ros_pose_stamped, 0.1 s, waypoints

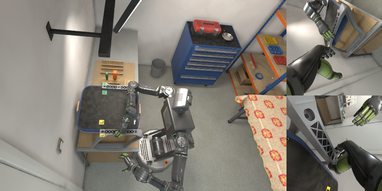R 511 42 1069, 60 -5 -80, 9 100 1, 40, tips 15 19 124, 20 73 126, 4 73 126, -12 62 120, -28 82 110. L 488 305 1144, 58 0 -81, 2 100 1, 73, tips 15 -3 125, 21 -91 126, 4 -91 125, -13 -91 122, -27 -92 108. Base. Camera 567 560 2486, -19 -50 -84, -98 15 13
right_pose: {position: {x: 0.5106, y: 0.0418, z: 1.0686}, orientation: {x: 0.041, y: 0.947, z: -0.011, w: 0.319}}
right_gripper: {position: 0.0395}
right_thumb: {thumb_x: 0.0148, thumb_y: 0.0187, thumb_z: 0.1244}
right_index: {index_x: 0.0202, index_y: 0.0730, index_z: 0.1258}
right_middle: {middle_x: 0.0037, middle_y: 0.0734, middle_z: 0.1255}
right_ring: {ring_x: -0.0120, ring_y: 0.0623, ring_z: 0.1204}
right_little: {little_x: -0.0277, little_y: 0.0824, little_z: 0.1098}
left_pose: {position: {x: 0.4883, y: 0.3054, z: 1.1444}, orientation: {x: 0.011, y: 0.952, z: 0.003, w: 0.306}}
left_gripper: {position: 0.0732}
left_thumb: {thumb_x: 0.0146, thumb_y: -0.0026, thumb_z: 0.1245}
left_index: {index_x: 0.0213, index_y: -0.0909, index_z: 0.1255}
left_middle: {middle_x: 0.0039, middle_y: -0.0907, middle_z: 0.1255}
left_ring: {ring_x: -0.0126, ring_y: -0.0913, ring_z: 0.1215}
left_little: {little_x: -0.0273, little_y: -0.0923, little_z: 0.1081}
base: {forward: 0.0000, left: 0.0000, turn_left: 0.000}

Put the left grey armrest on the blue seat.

right_pose: {position: {x: 0.5117, y: 0.0373, z: 1.0694}, orientation: {x: 0.042, y: 0.946, z: -0.009, w: 0.321}}
right_gripper: {position: 0.0258}
right_thumb: {thumb_x: 0.0182, thumb_y: 0.0611, thumb_z: 0.1092}
right_index: {index_x: 0.0201, index_y: 0.0467, index_z: 0.1164}
right_middle: {middle_x: 0.0044, middle_y: 0.0550, middle_z: 0.1179}
right_ring: {ring_x: -0.0120, ring_y: 0.0624, ring_z: 0.1205}
left_pose: {position: {x: 0.4877, y: 0.3060, z: 1.1445}, orientation: {x: 0.010, y: 0.952, z: 0.000, w: 0.307}}
left_gripper: {position: 0.0729}
left_thumb: {thumb_x: 0.0146, thumb_y: -0.0018, thumb_z: 0.1247}
left_index: {index_x: 0.0214, index_y: -0.0909, index_z: 0.1255}
left_middle: {middle_x: 0.0039, middle_y: -0.0909, middle_z: 0.1255}
left_ring: {ring_x: -0.0126, ring_y: -0.0907, ring_z: 0.1214}
left_little: {little_x: -0.0273, little_y: -0.0921, little_z: 0.1079}
base: {forward: -0.0003, left: -0.0004, turn_left: 0.000}
